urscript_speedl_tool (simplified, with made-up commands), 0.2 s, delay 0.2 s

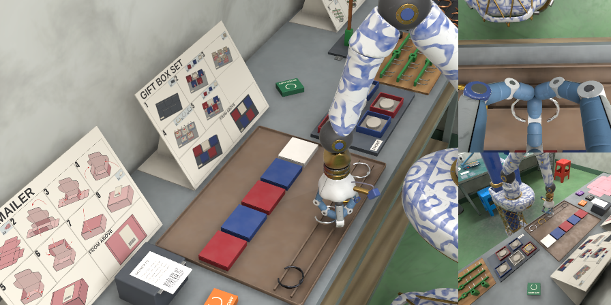R 194 1145 1127, 5 100 -2, -88 4 -48, 3, tips 0 -9 132, 9 4 132, -9 5 132. Base. Camera 1172, -4 63 77, 100 6 0

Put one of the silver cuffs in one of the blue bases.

speedl(in_tool([-0.061, -0.099, -0.116, 0.00, 0.00, 0.00]), a=5)
rq_move(255)
set_thumb([0.000, 0.000, 0.000])
set_index([0.000, 0.000, 0.000])
set_middle([0.000, 0.000, 0.000])
set_base([0.000, 0.000, 0.00])
